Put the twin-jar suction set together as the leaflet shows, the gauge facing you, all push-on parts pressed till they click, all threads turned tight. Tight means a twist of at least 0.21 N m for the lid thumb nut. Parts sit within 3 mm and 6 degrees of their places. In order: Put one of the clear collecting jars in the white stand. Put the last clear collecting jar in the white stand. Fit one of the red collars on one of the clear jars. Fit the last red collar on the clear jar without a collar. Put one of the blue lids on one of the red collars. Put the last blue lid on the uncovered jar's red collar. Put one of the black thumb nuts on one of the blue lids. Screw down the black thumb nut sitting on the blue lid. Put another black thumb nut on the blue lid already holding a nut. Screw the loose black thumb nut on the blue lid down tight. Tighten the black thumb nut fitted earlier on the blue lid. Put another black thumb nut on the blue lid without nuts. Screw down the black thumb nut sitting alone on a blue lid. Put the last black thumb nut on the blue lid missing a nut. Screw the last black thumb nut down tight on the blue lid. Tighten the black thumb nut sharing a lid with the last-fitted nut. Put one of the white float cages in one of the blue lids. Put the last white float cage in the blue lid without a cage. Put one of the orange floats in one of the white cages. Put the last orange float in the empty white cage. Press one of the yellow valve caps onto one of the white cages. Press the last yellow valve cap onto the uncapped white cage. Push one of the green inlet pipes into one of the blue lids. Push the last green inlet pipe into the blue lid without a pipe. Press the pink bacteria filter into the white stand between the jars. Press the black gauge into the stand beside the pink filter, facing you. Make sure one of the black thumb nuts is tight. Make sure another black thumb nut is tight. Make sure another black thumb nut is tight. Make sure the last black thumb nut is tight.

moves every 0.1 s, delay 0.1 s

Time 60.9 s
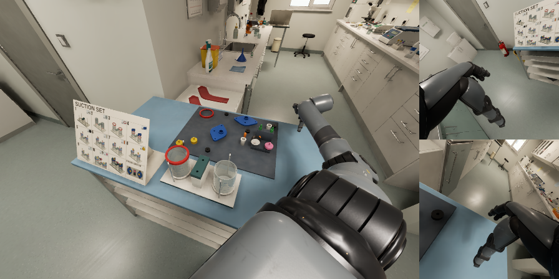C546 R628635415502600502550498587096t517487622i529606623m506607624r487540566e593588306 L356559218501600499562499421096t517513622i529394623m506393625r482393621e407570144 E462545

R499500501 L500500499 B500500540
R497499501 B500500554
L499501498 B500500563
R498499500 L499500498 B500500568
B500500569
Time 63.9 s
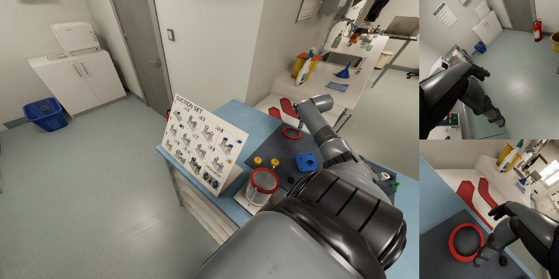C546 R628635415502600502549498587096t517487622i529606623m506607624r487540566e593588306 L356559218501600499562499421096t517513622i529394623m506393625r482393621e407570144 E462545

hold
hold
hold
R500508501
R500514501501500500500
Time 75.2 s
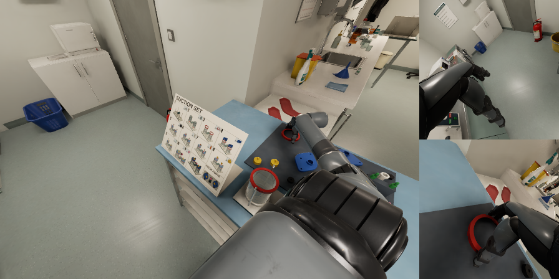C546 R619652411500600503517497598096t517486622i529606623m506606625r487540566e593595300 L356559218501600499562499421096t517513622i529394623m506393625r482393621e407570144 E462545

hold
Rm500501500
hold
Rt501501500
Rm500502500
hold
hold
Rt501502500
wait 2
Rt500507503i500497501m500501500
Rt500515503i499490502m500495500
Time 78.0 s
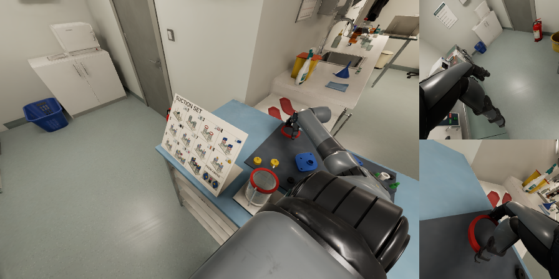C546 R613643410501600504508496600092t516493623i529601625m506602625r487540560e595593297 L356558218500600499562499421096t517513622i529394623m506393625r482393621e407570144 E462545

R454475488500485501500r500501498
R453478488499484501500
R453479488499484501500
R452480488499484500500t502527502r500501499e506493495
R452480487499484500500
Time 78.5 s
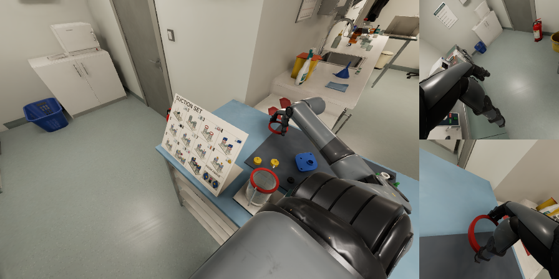C546 R588630403500600504479496598092t516493623i529601625m506602625r487541558e600592289 L356558218501600499562499421096t517513622i529394623m506393625r482393621e407570144 E462545

R451481487499484501500
R451481488500485501500
R452481488500485501500
R454482488499485501500
R461486490499487501500
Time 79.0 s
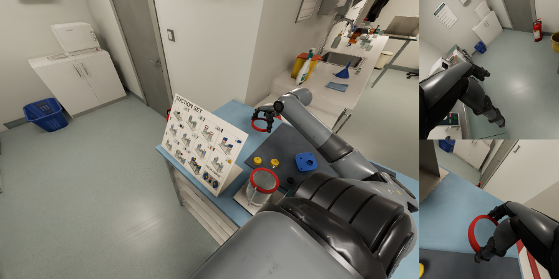C546 R562619396499600504452496588092t516493623i529601625m506602625r487542557e601589290 L356559218501600499562499421096t517513622i529394623m506393625r482393621e407570144 E462545

R470489493500490500500
R483494496500494500500
R493498498
hold
hold
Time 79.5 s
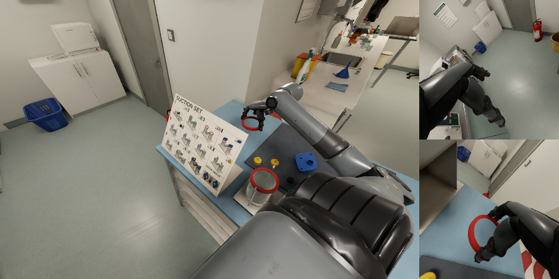C546 R551616393499600503442497581092t516493623i529601625m506602625r487542557e601588293 L356559218501600499562499421096t517513622i529394623m506393625r482393621e407570144 E462545

hold
B497500498
B489500495
B480500489
B470500484
B461501479
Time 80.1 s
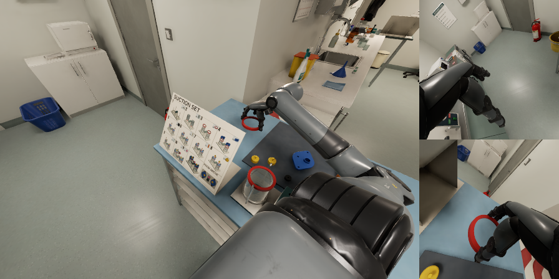C546 R552616393499600503442497581092t516493623i529601625m506602625r487542557e602588292 L356559218501600499562499421096t517513622i529394623m506393625r482393621e408570143 E462545

R503498497 B453501476
L501499499 B446501473
R501499499 B441502471
R501499499t503527503i499486503r500501499 B436502467
B434502467
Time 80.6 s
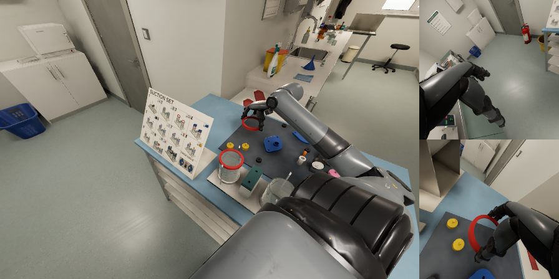C546 R552616393499600503442497581092t516493623i529601625m506602625r487542557e601588292 L356559218501600499562499421096t517513622i529394623m506393625r482393621e407570144 E462545

B432502468
B432502466
B434502466
B436502468
B440502471
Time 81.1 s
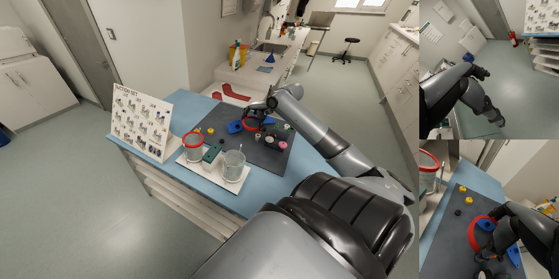C546 R552616393498600503442497581092t518492623i529601625m506601625r486543556e600588293 L355558218500600499562499421096t517513622i529394623m506393625r482393621e407570144 E462545

B446502474
B453501477
B460501482
R496501502t501527502 B469501485
L498501501 B479501489
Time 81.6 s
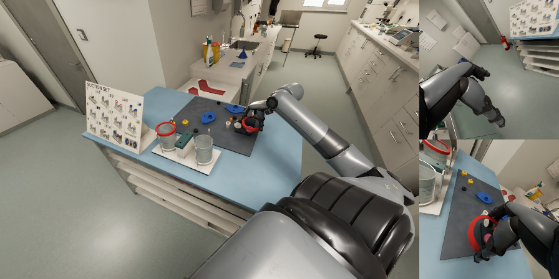C546 R551615393498600503442496581092t518492623i529601625m506601625r486543556e600588293 L355558218500600499562499422096t517513622i529394623m506393625r482393621e407570145 E462545

B488500495
hold
hold
hold
hold
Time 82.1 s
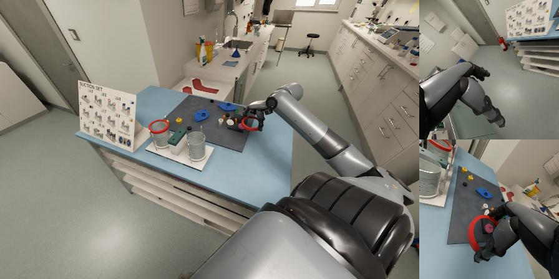C546 R551616393498600503442497581092t518493623i529601625m506601625r486543556e601588293 L355559218500600499562499421096t517513622i529394623m506393625r482393621e407570144 E462545

hold
R486496495500495500500t500527502 B500500500
R468492491500490500500
R456489488500486500500
R450489485500483500500
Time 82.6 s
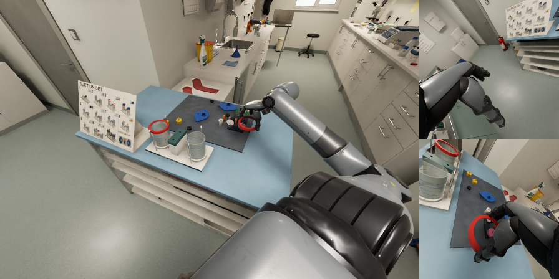C546 R545614392498600503436497577092t517493623i529601625m506601625r486543556e600587295 L355558218500600499562499421096t517513622i529394623m506393625r482393621e407570144 E462545

R448489484500483500500
R449490485499483500500
R448491485499483501500
R447493485500483501500
R446495484500482501500
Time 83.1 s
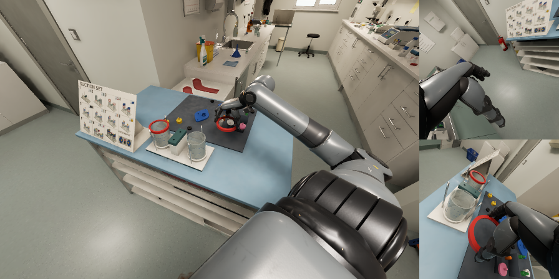C546 R517609383498600502415498553092t516493623i529601625m506601625r486543556e595584306 L355559218500600499562499421096t517513622i529394623m506393625r482393621e407570144 E462545

R447497484500482500500
R449503485500483500500
R453510486500484501500
R467517491500488501500
R483520495500492501500
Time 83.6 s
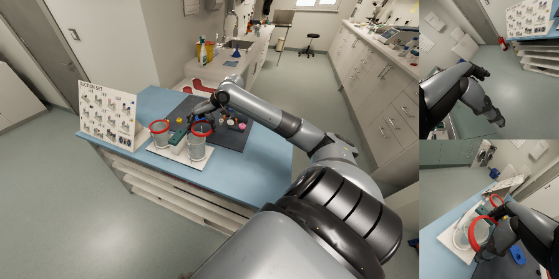C546 R489609375498600501403498523092t516493623i529601625m506601625r486543556e583583320 L355559218500600499562499421096t517513622i529394623m506393625r482393621e407570144 E462545

R494513498500496501500
R499504499
hold
R500500500
hold
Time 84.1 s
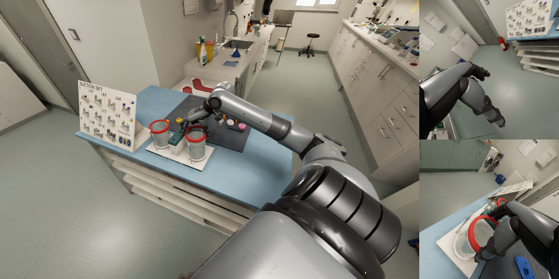C546 R485615373497600501401497515092t516493623i529601625m506601625r486543556e580586321 L355559218501600499562499421096t517513622i529394623m506393625r482393621e407570144 E462545

hold
hold
R500500500
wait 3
R499502500499500500500
R499504500498500501500t502526503i499485503
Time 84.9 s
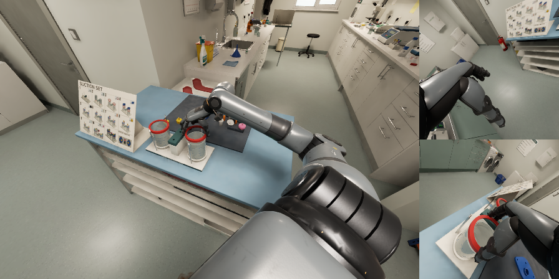C546 R484615374497600501401497516092t516493623i529601625m506601625r486543556e580586321 L355559218501600499562499421096t517513622i529394623m506393625r482393621e407570144 E462545

R499505500498500501500
R500505501498500500500
R500504501
R500504500499500501500
R500504499
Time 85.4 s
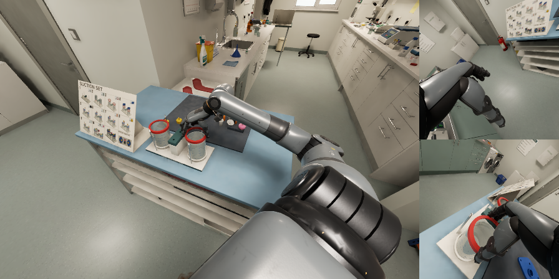C546 R484617374497600497401497516092t516492623i528600625m506601625r486543556e579587321 L355559218501600499562499421096t517513622i529394623m506393625r482393621e407570144 E462545

R500503499500500500500
R500503500
R500503500
R500503500
R500503500
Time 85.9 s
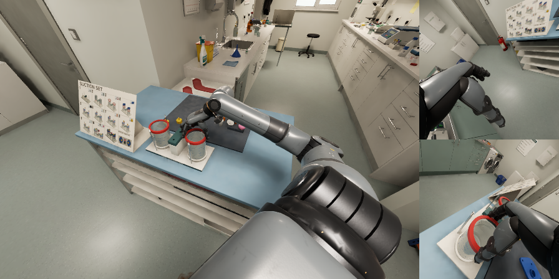C546 R484619374496600497401497516092t516492623i528600625m506601625r486543556e579587320 L355559218501600499562499421096t517513622i529394623m506393625r482393621e407570144 E462545

R500503500
R500503500
R500503500
R501504500
R500500500
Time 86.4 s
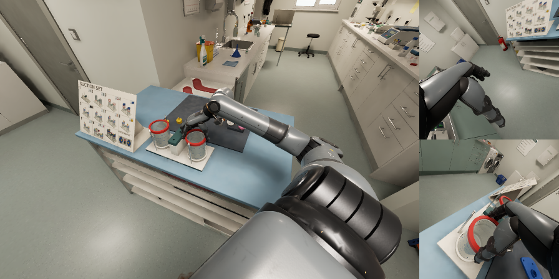C546 R484621374496600497401497516092t517492623i528600625m506601625r486543556e579588320 L355559218501600499562499421096t517513622i529394623m506393625r482393621e407570144 E462545

hold
hold
R500499500
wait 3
R500499501
hold
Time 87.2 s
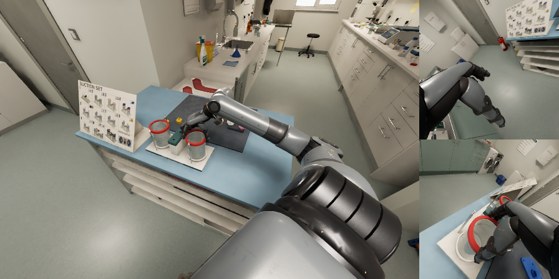C546 R484621374496600497401497516092t517492623i528600625m506601625r486543556e579588320 L355559218501600499562499421096t517513622i529394623m506393625r482393621e407570144 E462545

R500500500
R500502500
R500503500
R500503500
R500503500
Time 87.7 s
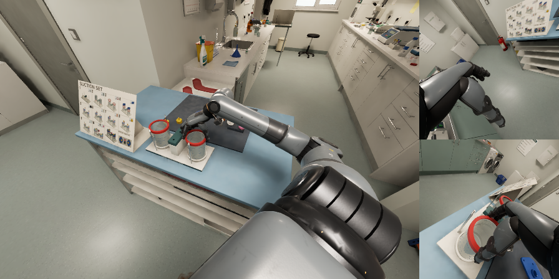C546 R484621374496600497401497516092t517492623i528600625m506601625r486543556e579588320 L355559218501600499562499421096t517513622i529394623m506393625r482393621e407570144 E462545

R500503500
R500503500
R500503500
R500500500
hold
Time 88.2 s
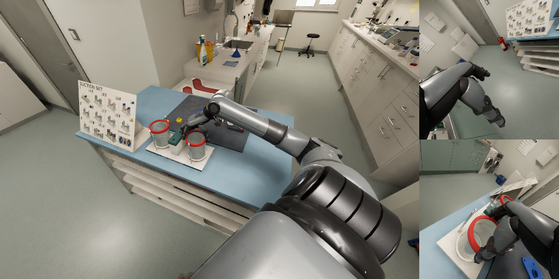C546 R484622374496600497401496516092t517492623i528600625m506601625r486543556e579589320 L355559218501600499562499421096t517513622i529394623m506393625r482393621e407570145 E462545

R500500500
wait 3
Rt502522503i499489502m499489500
Rt501508502i500496501m500496500
Rt500499500i500501500m500501500
Ri500501500
Rt500499500i500501500m500502500
Rt500499500i500501500m500502500
Rt500496498i500502499m500505500r500500501
Rt500497499i500503499m500504500r500499505
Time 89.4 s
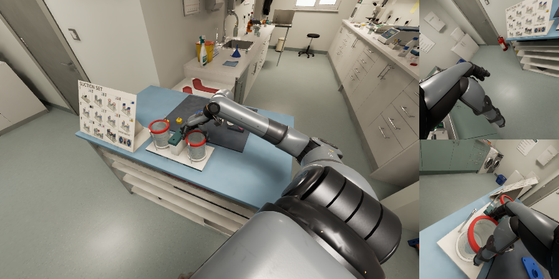C546 R484622374496600497401497516096t517488622i529602625m506603624r486543556e579588320 L355559218501600499562499421096t517513622i529394623m506393625r482393621e407570144 E462545

Rt500498499i500503499r500497506
Rt500500501r500498507
Rr500499505
R500499500r500500504
R500497500
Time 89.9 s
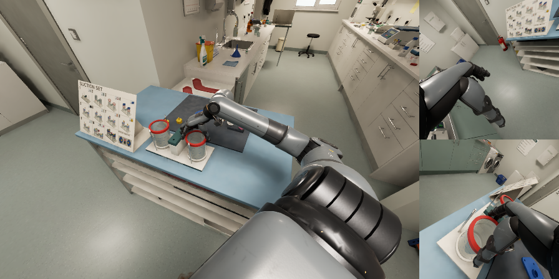C546 R484622374496600497401497516096t517487622i529606624m506607625r487540564e579588320 L355559218501600499562499421096t517513622i529394623m506393625r482393621e407570144 E462545

R500485501500501500500
R500475506500502499500r500500501
R500482522501505499500
R500499540500509499500
R500514549500510499500
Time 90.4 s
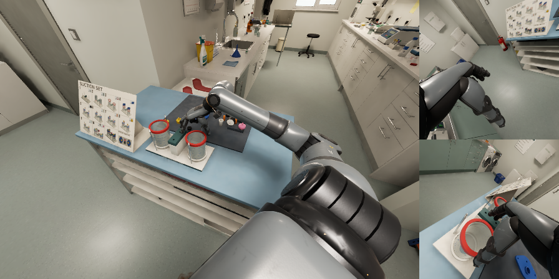C546 R484615378497600498402497520096t517487622i529606624m506607625r487540567e577586323 L355559218501600499562499421096t517513622i529394623m506393625r482393621e407570145 E462545

R500523550501510499500
R500529547502511499500
R501531545502511499500
R501531543502510499500
R500530541501510498500
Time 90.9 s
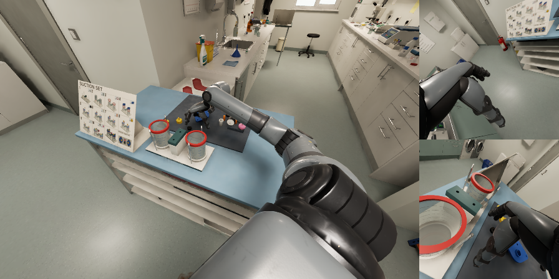C546 R484627404498600498408499538096t517487622i529606624m506607625r487540567e564588329 L355559218500600499562499421096t517513622i529394623m506393625r482393621e407570144 E462545

R500526534501508498500
R500520525502506499500
R500511513502504500500
hold
hold
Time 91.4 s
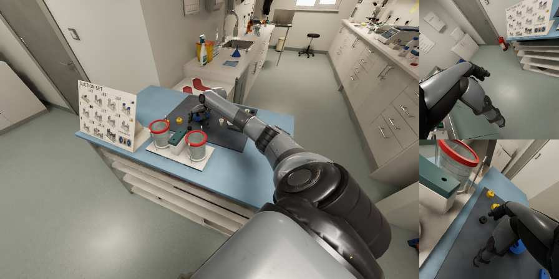C546 R484639419500600499413501550096t517487622i529606624m506607625r487540567e551588333 L356559218501600499562499421096t517513622i529394623m506393625r482393621e407570144 E462545

hold
hold
R500501501
hold
B504500498
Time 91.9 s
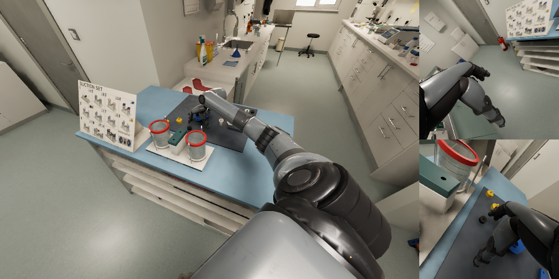C546 R484639420500600500414500550096t517487622i529606624m506607625r487540567e551588333 L355559218501600499562499421096t517513622i529394623m506393625r482393621e407570144 E462545

B514500494
B528500487
B541499481
B552499476
R499504504 B557499475
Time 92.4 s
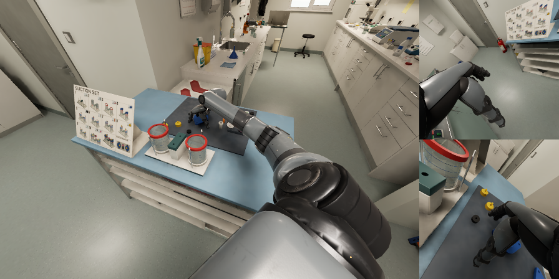C545 R484638421500600500414500550096t517487622i529606624m506607625r487540567e550588335 L355558218500600500562500422096t517513622i529394623m506393625r482393621e406570146 E462545

L499500503 B558499475
B554499476
B546499479
B534499485
R501498497 L503499496 B521500492
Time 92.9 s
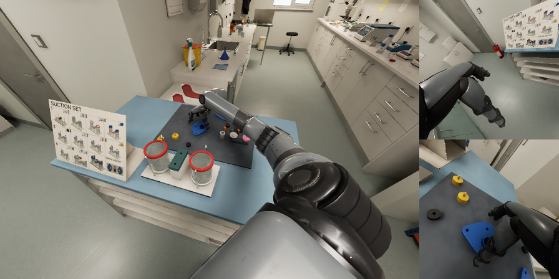C546 R484639420500600500414500550096t517487622i529606624m506607625r487540567e551588332 L355559218501600499562499421096t517513622i529394623m506393625r482393621e408570144 E462545

hold
hold
hold
hold
hold
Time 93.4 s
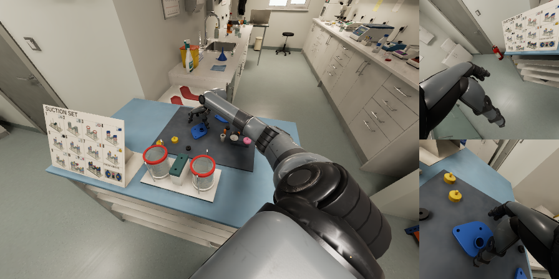C546 R484639420500600500414500550096t517487622i529606624m506607625r487540567e550588334 L355559218500600499562499421096t517513622i529394623m506393625r482393621e407570145 E462545

hold
hold
hold
hold
hold
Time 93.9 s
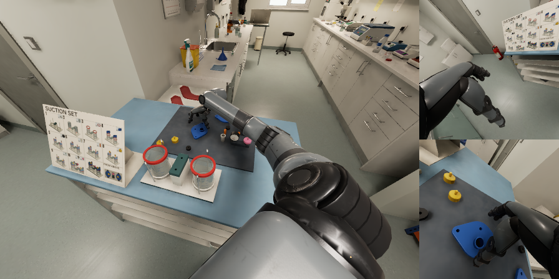C546 R484639420500600500414500550096t517487622i529606624m506607625r487540567e551588333 L356559218501600499562499421096t517513622i529394623m506393625r482393621e407570144 E462545

hold
hold
hold
hold
hold
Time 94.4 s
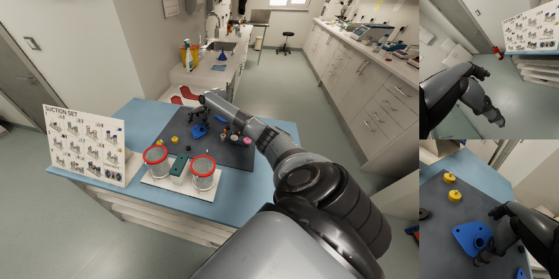C546 R484639420500600500414500550096t517487622i529606624m506607625r487540567e551588333 L356559218501600499562499421096t517513622i529394623m506393625r482393621e407570144 E462545

hold
R500511500
R501522499
R501525499
R500522499
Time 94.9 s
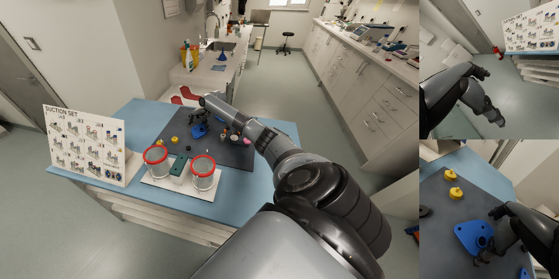C546 R484644420500600500414500550096t517487622i529606624m506607625r487540567e550589333 L356559218501600499562499421096t517513622i529394623m506393625r482393621e407570144 E462545

R499518500
R500514500
R500507500
R500503499500501500500
hold
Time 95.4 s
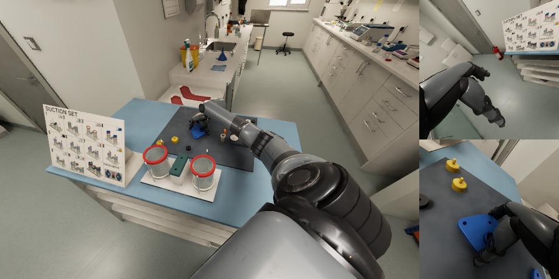C546 R484652420500600500414500550096t517487622i529606624m506607624r487540567e547592332 L356559218501600499562499421096t517513622i529394623m506393625r482393621e407570144 E462545

hold
R501502500i500501500
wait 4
Rm500500501
R500501500t500512502i500499500m500494500
R500500500500500500500
R500499500t500506502m500495500
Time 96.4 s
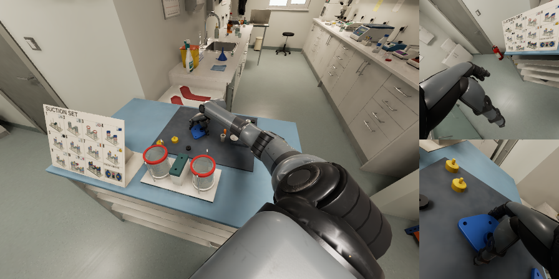C546 R484652420499600500414499551096t517490622i529605624m506605624r487540567e547592332 L355559218501600499562499421096t517513622i529394623m506393625r482393621e407570144 E462545

Rt500505501i500499500m500499500
Rt501515503i500494502m500495501r500500499
Rt501527503i499490503m500490501r500500497
Rt501535502i499486504m500485501
Rr500500497
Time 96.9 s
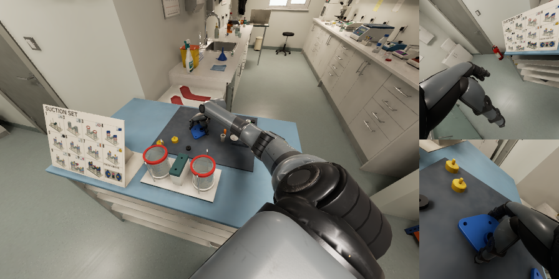C546 R484652419499600500414499551095t516492623i529604624m506602625r487540565e548592331 L356559218501600499562499421096t517513622i529394623m506393625r482393621e407570144 E462545

Rt502533502r500500497
Rt503532502i499486504r500500497
R499492499r500500497
R498480496
R494469489r500501497
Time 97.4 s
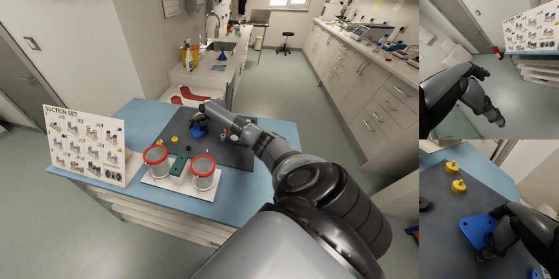C546 R484649419499600500414499551095t515493623i529605624m506603625r487541560e548592331 L356559218501600499562499421096t517513622i529394623m506393625r482393621e407570144 E462545

R487464477
R481464468
R479466464r500501498
R478468464
R477470464
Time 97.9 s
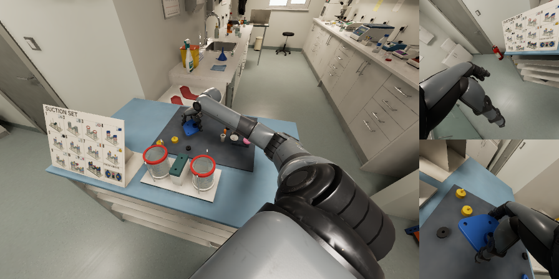C546 R475631404499600501414499551095t515493623i529605624m506603625r487542557e558591329 L355559218501600499562499421096t517513622i529394623m506393625r482393621e407570144 E462545

R477471463
R477471461
R477472461
R476474461
R475475460t504532502i499485504r500501500
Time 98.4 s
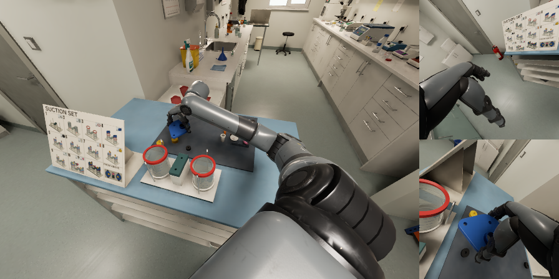C546 R463615384499600501414499551095t515493623i529605624m506603625r486542556e559592329 L355559218501600499562499421096t517513622i529394623m506393625r482393621e407570144 E462545

R475477459
R475478459
R475481458499499499500
R475487458e481499505
R475498458
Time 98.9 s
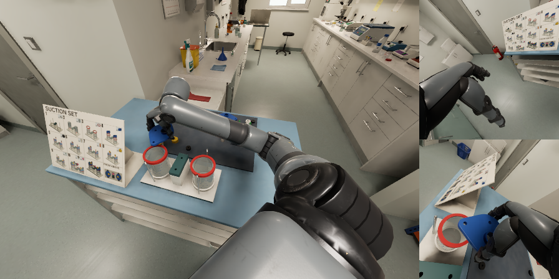C546 R449604361500600500414500551094t517492623i529604624m506603625r486543556e552592331 L356559218501600499562499421096t517513622i529394623m506393625r482393621e407570144 E462545

R480508467
R489517482
R497517494
R500509499
hold
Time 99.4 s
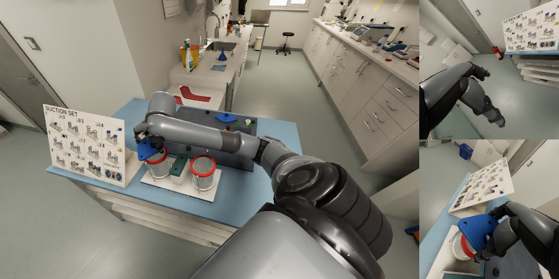C546 R442609349500600500414500551094t517492623i529604624m506603625r486543556e547595329 L356559218501600499562499421096t517513622i529394623m506393625r482393621e407570144 E462545

hold
hold
R501500500499500501500
R502503501
R502505501498501501500
